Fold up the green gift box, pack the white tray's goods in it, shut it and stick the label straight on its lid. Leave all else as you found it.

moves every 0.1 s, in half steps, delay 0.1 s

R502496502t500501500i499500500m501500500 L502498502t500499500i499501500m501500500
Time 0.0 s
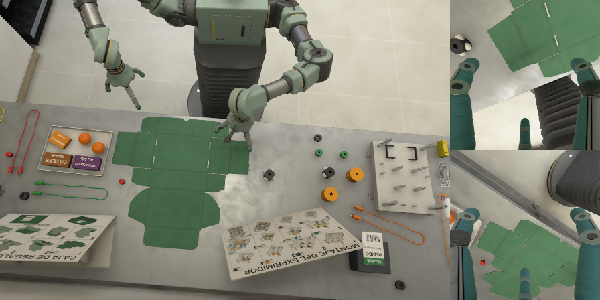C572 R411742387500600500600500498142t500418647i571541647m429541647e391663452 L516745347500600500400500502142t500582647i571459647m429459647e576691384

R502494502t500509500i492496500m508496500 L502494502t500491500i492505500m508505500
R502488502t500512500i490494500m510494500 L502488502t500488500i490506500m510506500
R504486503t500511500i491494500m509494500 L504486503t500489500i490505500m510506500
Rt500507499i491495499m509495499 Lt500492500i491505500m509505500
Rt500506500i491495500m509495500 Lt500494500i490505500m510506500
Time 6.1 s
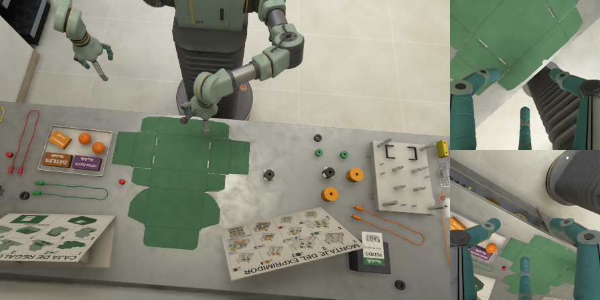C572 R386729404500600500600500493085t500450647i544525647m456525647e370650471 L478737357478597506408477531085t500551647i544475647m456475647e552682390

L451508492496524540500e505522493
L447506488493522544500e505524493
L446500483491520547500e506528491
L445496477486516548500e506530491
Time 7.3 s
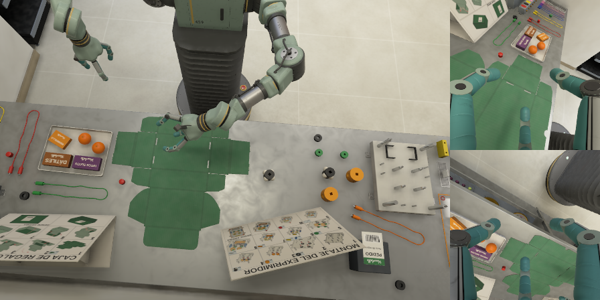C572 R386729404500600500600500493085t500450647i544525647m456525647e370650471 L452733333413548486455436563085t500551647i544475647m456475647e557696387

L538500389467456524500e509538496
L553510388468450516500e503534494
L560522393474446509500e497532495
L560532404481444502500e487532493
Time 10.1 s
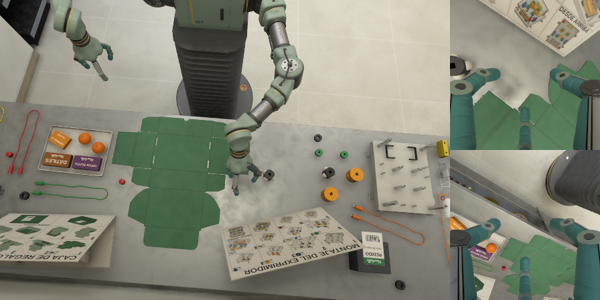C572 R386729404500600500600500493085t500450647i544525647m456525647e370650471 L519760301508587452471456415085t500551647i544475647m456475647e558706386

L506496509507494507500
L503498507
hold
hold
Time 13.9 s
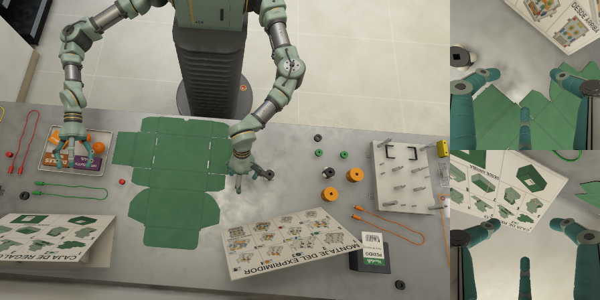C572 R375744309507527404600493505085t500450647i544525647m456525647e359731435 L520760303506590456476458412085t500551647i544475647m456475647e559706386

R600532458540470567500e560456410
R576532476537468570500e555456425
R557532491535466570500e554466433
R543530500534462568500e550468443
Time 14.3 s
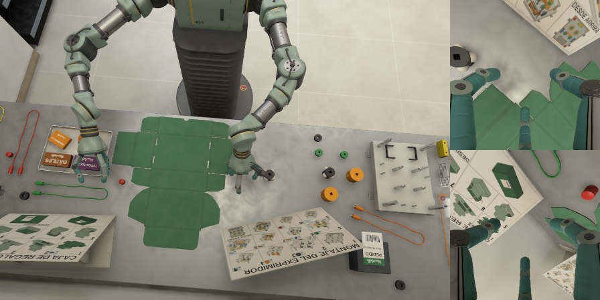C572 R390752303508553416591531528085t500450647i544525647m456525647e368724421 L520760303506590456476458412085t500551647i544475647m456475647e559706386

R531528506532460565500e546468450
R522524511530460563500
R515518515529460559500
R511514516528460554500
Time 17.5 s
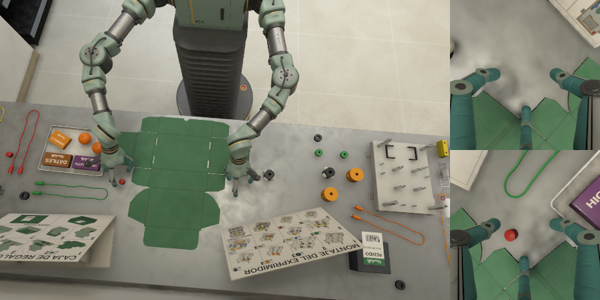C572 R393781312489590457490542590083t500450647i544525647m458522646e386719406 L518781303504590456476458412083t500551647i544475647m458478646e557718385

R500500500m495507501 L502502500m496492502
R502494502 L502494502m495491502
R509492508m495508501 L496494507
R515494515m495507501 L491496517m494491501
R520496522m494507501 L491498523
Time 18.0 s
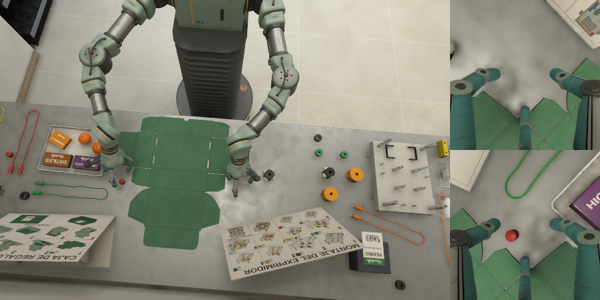C572 R394780312488590458490542590084t500450647i544525647m458525646e385719407 L517780303505590456476458412084t500551647i544475647m458475647e557717385

R522498523 L497500526
R528498526 L511502529m494493500
R535500531m495505500 L526502534m494494499
R545500541 L545502541
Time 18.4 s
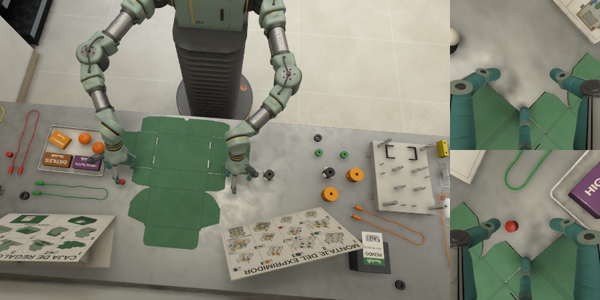C572 R398780316488590457490542590086t500450647i544525647m456526647e382718409 L517779307505589456476458412086t500551647i544475647m456474647e562716386

R556500548m495504500 L556502548
R561500553m494504500 L561502553m498495500
R563500555 L563502553
R561500553 L563502555m500496500
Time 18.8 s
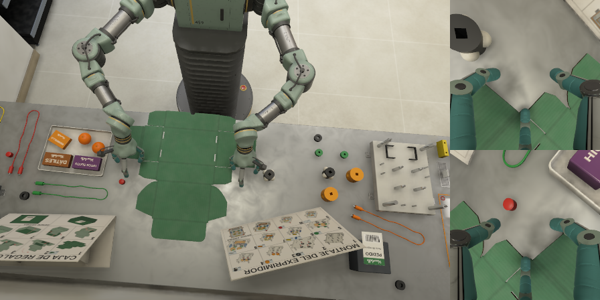C572 R407780324488589457490542590085t500450647i544525647m456526647e379716411 L526779315505589456476458413088t500551647i544475647m452473647e576715390

R559500550 L559502552m501496500
R543500539m494504499 L545502539m502496500
R528500526e507490493 L528502524
R513500515e507492493 L516502513m502497500
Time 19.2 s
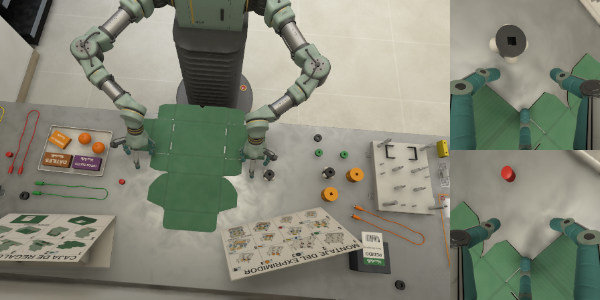C572 R416780332488589457490542590086t500450647i544525647m455526647e379715411 L536779323505589456476458412087t500551647i544475647m454473646e586714395

R511492508m496503500e507494495 L508494510
R512458502e509480494 L505460505m502497501e500498498
R518424500504500499500m497502500 L499424506500496502500m502498501
R545426509511504496500m501498500 L485422526498486508500m501502500e498442502
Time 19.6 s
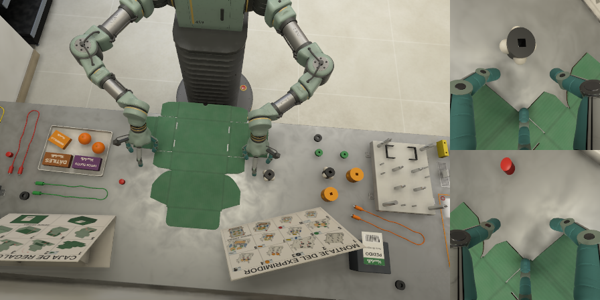C572 R418776333488590458490541590089t500450647i544525647m452529646e380710410 L537776323505590456476458412087t500551647i544475647m455470647e587713396

R577454523522508492500m504497500 L470446551499476514500m500504500
R604486533529510489500 L457476571498468518500
R615504535533512488500m503498500 L454494581500464522500
R621512538535512489500 L453498584500462522500
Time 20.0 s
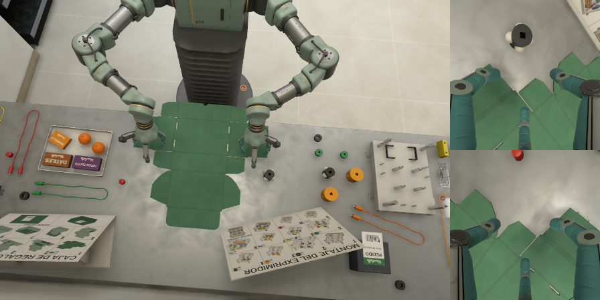C572 R432769337491595471496529596086t500450647i544525647m455526646e391704404 L531767333504590456494456410086t500551647i544475647m456474647e588704397

R623512540535512489500 L453498584500460522500
R623510540533512488500 L450498586500460522500
R615510539531510488500 L448498588499460524500
R578508528522508492500 L448498588499462524500
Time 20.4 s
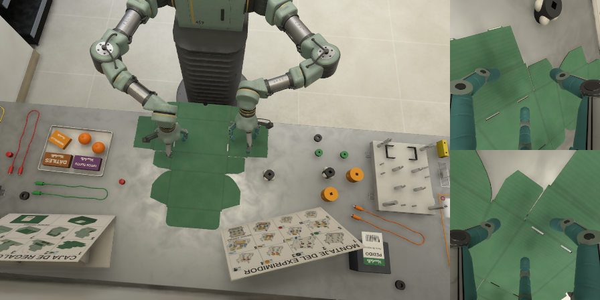C572 R455772344497600492505508600086t500450647i544525647m456526646e408704396 L522768348502590456522457413086t500551647i544475647m456474647e586700396

R538502516 L449498586499462524500
R507498505 L449498586500460522500
R498498502500500498500 L449498586500460522500
L448498588500460522500
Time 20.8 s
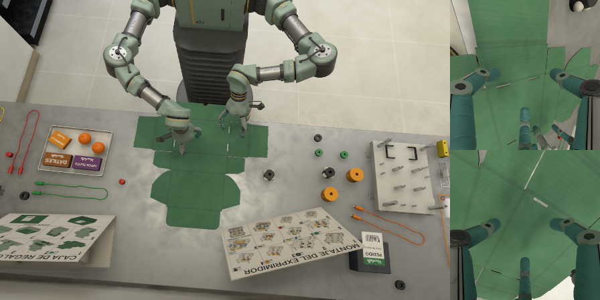C572 R463773346499600500508500600086t500450647i544525647m456526646e412705395 L513768364499589455549461422086t500551647i544475647m456474647e580696394

L450498586499460524500
L450498586499460524500
L451500584500462522500
L457500575500468518500
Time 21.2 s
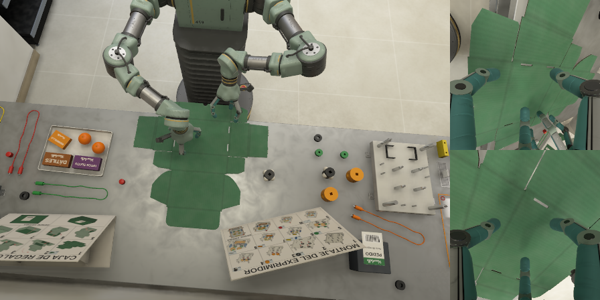C572 R463773346500600500508500600086t500450647i544525647m456526646e412705395 L504768379497589454572470437086t500551647i544475647m456474647e567691391

L466498559499474516500
L481498535500484510500
L493498517
hold
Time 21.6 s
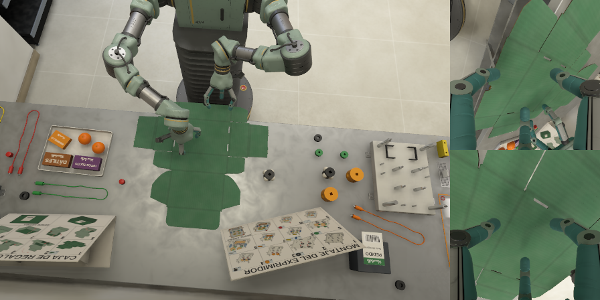C572 R462773346500600500508500600086t500450647i544525647m456526646e412705395 L499768388496588453583476449086t500551647i544475647m456474647e559688389

hold
L500498502
R499496504
hold
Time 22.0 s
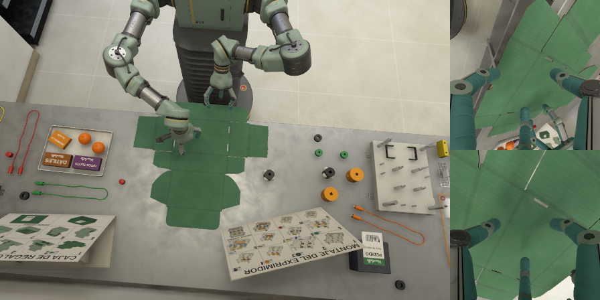C572 R463773346500600500508500600086t500450647i544525647m456526646e412705395 L499768389496588453583477449086t500551647i544475647m456474647e559688389

L497498504
L495498503
hold
hold
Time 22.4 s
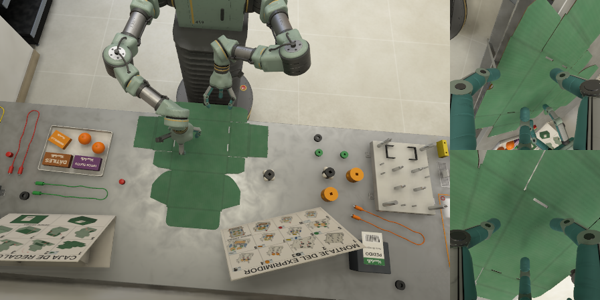C572 R463773346500600500508500600086t500450647i544525647m456526646e412705395 L498768389496588454583477449086t500551647i544475647m456474647e558687389

hold
R499532504 L498536502
R497564506 L496574501e488580479
R495576505 L496594497e490600478
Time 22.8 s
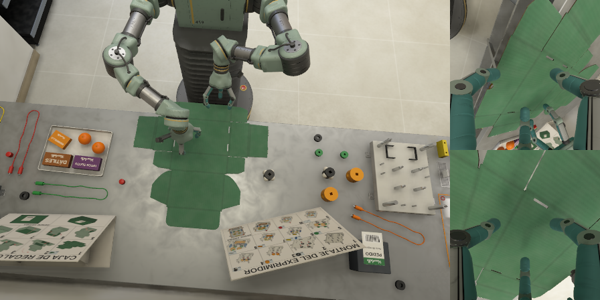C572 R463776347500600500508500600086t500450647i544525647m456526646e412709395 L498772389496588454583477449086t500551647i544475647m456474647e556693387

R498558502 L498582491e499592485
R500530502 L498550477
L498518467
L499478465
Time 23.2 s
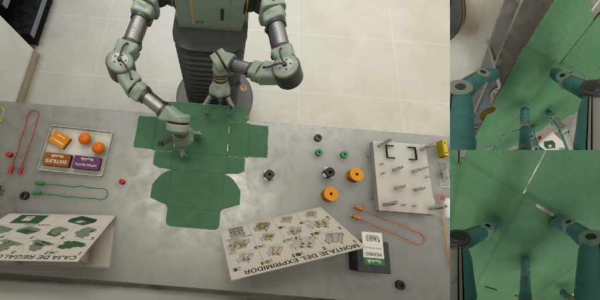C572 R462784347500600500508500600086t500450647i545526646m456526646e412713395 L497785386496588454583477449086t500551647i544475647m456474647e557705386

L499450475
Rm499500501 L498430479
R499516504t500499500i499499501 L497426473502500500500
L496430458508498500500
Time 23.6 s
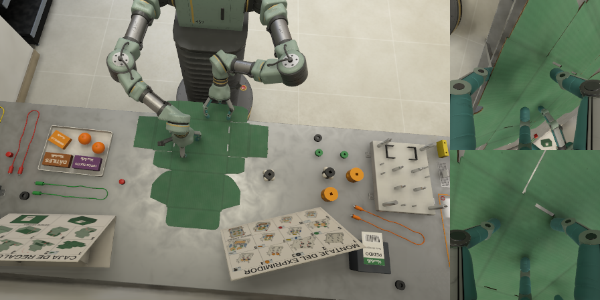C572 R462784346500600500508500600086t500450647i545526646m456526646e412713395 L497777381496588454583477449089t500551647i548473647m456474647e561697387

Rm500500502 L495440444513498498500i494502500
Ri499499502 L493454431516500499500i493503500
L493468421516500499500i491503500
L492484417516500499500i489504500
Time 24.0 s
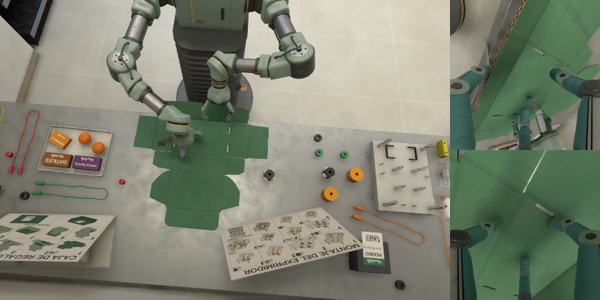C572 R462784346500600500508500600086t500449647i545525646m456524647e412713395 L496768371497592461583480447091t500551647i551472646m456474647e565692389

Rm499502501 L492502415516500499500i487504500
L493518421514500501500i487505500
Rm499503501 L495530430512500500500i487504500
L497524455508500500500
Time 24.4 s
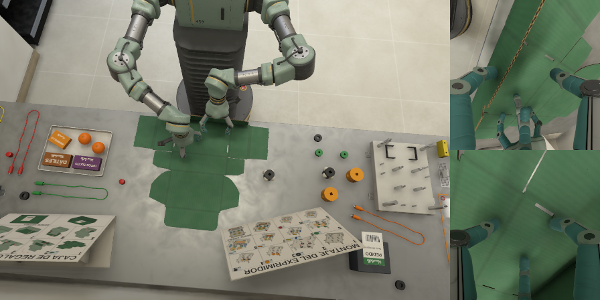C572 R462783346500600501508499600086t500449647i544525647m456524647e413713395 L495768357498596471582486445087t500551647i545474646m456474647e563698388

Rm499503501 L498504481t500496500i495501500m503502500
Rm499504501 L500458512t500488500i499501500m510506500
L501420535t500488500i500501500m510506500
L503418545498510500500t500499500i496503500m502501499
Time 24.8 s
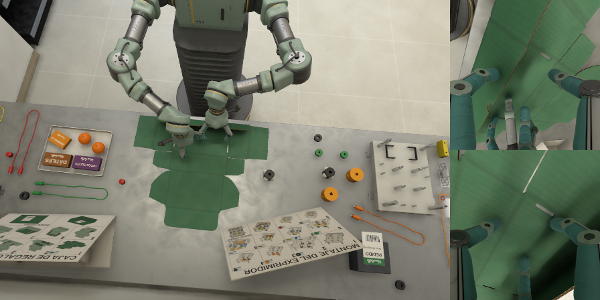C572 R462783346500600501508499600086t500449647i544526647m456524647e413712395 L495767355498597474582487445077t500543647i545474646m461478647e563694389

R499518506 L503440547498522500500t500500499i490506500m503502499
Ri499499501m499504500 L505470546500534498500t500495499i486508499m507504498
L506488544500540498500t500492499i488507499m508505499
Rm499505500 L506500544500544498500t500498501i499501501m501501501
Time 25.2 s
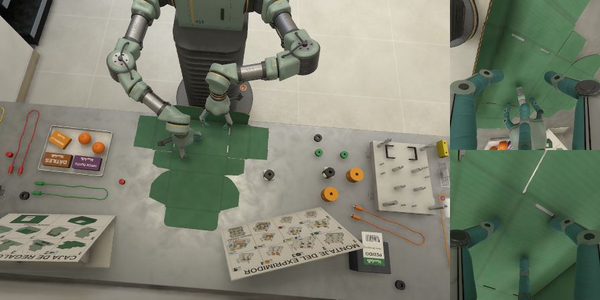C572 R462783346500600501508499600086t500449647i544526647m456524647e413713395 L496757363494596474573486433061t500539646i534480646m468481646e568690391

L504502544500544500500t500497500i496503500m504502500
L504502544500544498500t500501501i501500501m498499501
L504502544500544498500e530532502
L504502544500546498500i501499500e524528503
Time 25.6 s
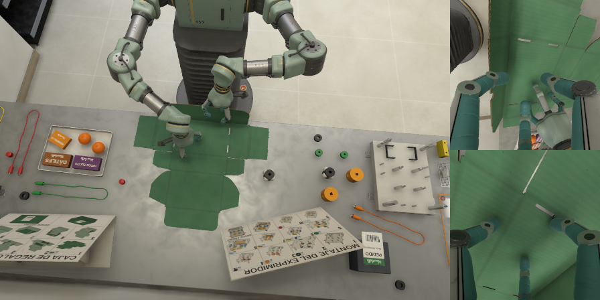C572 R462784346500600501509499600086t500449647i544526647m456525646e413712395 L497757371488596476551486415056t500536646i532482647m469482646e573693392

Ri499498501 L504504542502546498500t500501500e526528503
Rm500505501 L504502542502544498500
L504502542502544500500
L504502544500544500500
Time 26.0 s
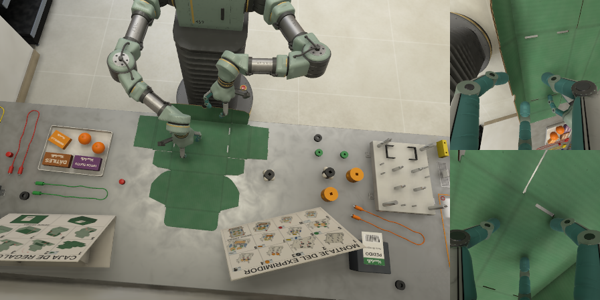C572 R462784346500600501509499600086t500449647i544526647m456525646e413712395 L498758379483597481525486404058t500538647i532482646m468482647e578697393

Rm499506501 L504502542500544498500
L503502537500540498500
L502502531500532498500
L500500518500520500500
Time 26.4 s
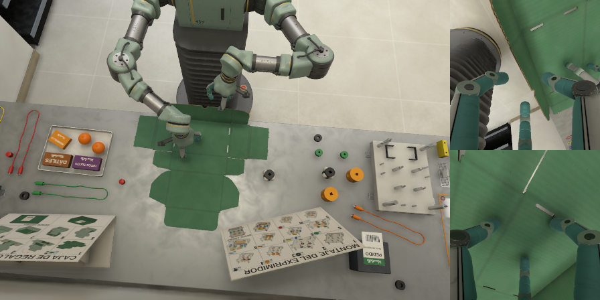C572 R462784346500600501509499600086t500449647i544526647m456525646e413712395 L498759386479597486498486401059t500538647i532482646m468482647e581700393

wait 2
Rm499507501 L498498502
hold
Ri499497500 L500504500t500496500i497502500m504502500
L504536493494502499500t500495500i496502500
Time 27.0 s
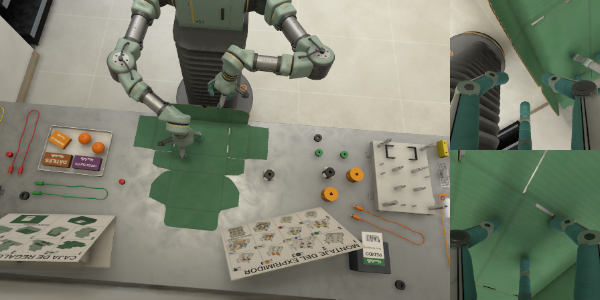C572 R462784346500600501509499600086t500449647i544526647m456525647e413712395 L498759388478597488492486401058t500538647i532482646m468482647e581701393

L505568483490504500500t500495500i496502500m504502500
L503574474t500495500i496502500m504502500
Ri498497501 L501560472496502501500t500495500i496502500m504502500
Rm499507501 L499538473t500495500i496502500m504502500
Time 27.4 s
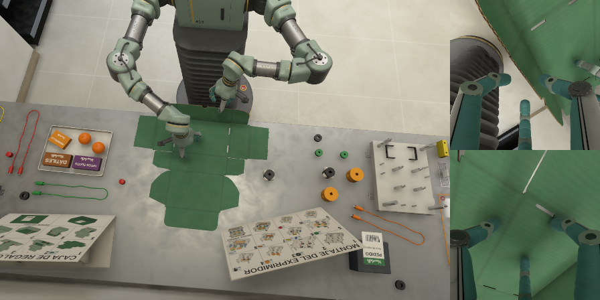C572 R462784346501600501509499600086t500449647i545526646m456525646e412713395 L499770384478596484491482402046t500531647i528484646m473484647e582711393

L498522479t500495500i496502500m504503500
L496508487t500495500i496502500m504503500
Ri498496502 Lt500495500i496502500m504503500
Lt500495500i496502500m504502500
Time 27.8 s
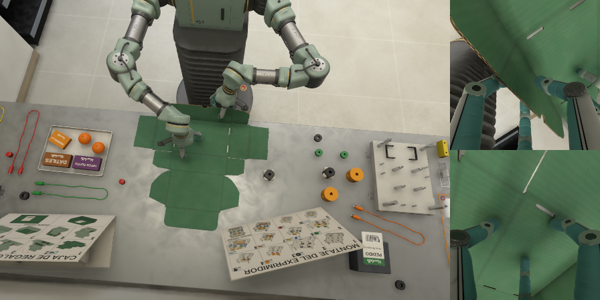C572 R462784346501600501509499600086t500449647i545526646m456525647e412713395 L499774380477596484490481402035t500524647i523487646m478487647e582714393

Lt500495500i496502500m505502500
Lt500495500i496502500m505502500
Ri498497501 Lt500495500i496503500m504502500
Rm499504501 Lt500495500i496503500m504503500
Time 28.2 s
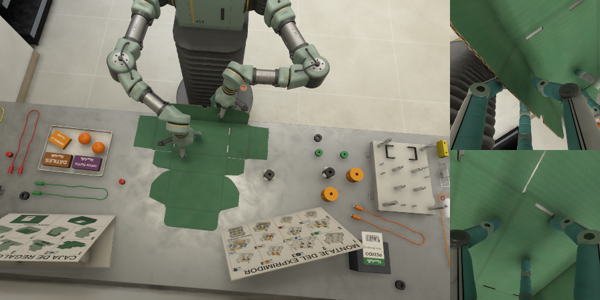C572 R462783346500600501509499600087t500449647i544525647m456528647e413712395 L499774381477596484491481402023t500518647i518489646m483490647e582714393

Lt500495500i496503500m504503500
Rm499503501 Lt500495500i496502500m505503500
Lt500495500i496502500m505503500
Rm499502501 Lt500495500i496502500m505503500
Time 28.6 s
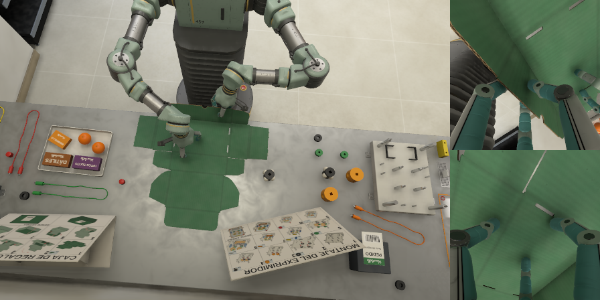C572 R462783346500600501509499600087t500449647i544525647m456528647e413712395 L499774381477596484491481402012t500512647i514492647m487492647e582714393

Ri497497501m499502500 Lt500499500i496503500m506504499
Li496503500m506504499
Rm500501500 Li500500499m507505498
Lt500495497i495503497m506504496
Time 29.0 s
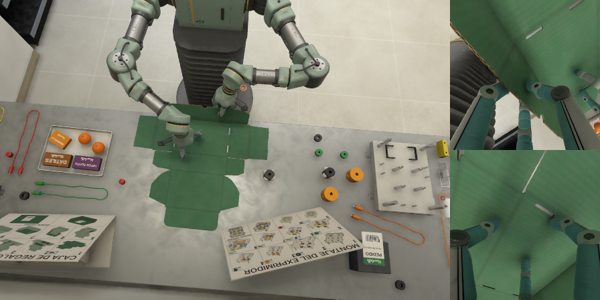C572 R462784346500600501508499600087t500449647i544525647m455527647e413713395 L499774381477596484490481402006t500511647i510494647m491494648e582714393

Rm500501501 Lt500486493i486508491m514510490
Rm500500501 Lt500480488i477513484m523515481
L500498500t500478486i477514482m524516479
L498500489511500498500t500479487i479514483m523516480
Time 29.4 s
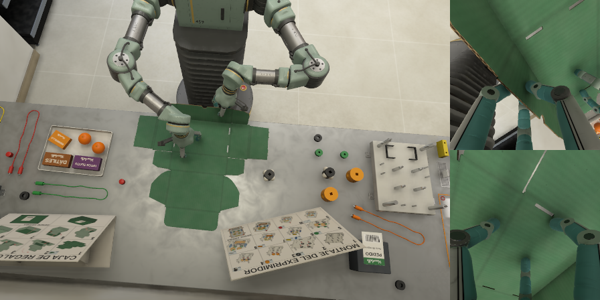C572 R462784346500600501508499600087t500449647i544525647m455527646e413712395 L499774380477596484491481402000t500509646i506495645m495495646e582714393

Ri498498501m501499501 L498500479521500498500
L496500469529500498500
L496504467529500498500
L497506475521500498500
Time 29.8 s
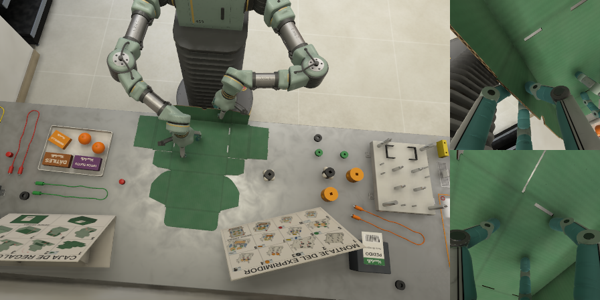C572 R462783347500600501508499600086t500449647i544524647m455526647e413713395 L498773377478598496490494401000t500508645i506495644m495494646e579713392

Li480515484m521517482
Rm501499501
Ri498499500
Ri498500500
